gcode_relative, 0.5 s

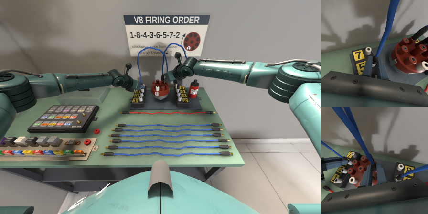R 690 -42 143, 67 39 -64, 50 -87 0, 14. L 697 121 90, 67 -39 -63, -51 -86 0, 14. Base. Head 0 43. Camera 112 0 459, 73 0 -68, 0 -100 0

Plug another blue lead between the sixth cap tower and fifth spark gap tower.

T1 G91 G1 X0.0 Y0.0 Z0.0 A0.0 B0.0 C0.0 S28.8
T2 G91 G1 X0.0 Y0.0 Z0.0 A0.0 B0.0 C0.0 S28.8
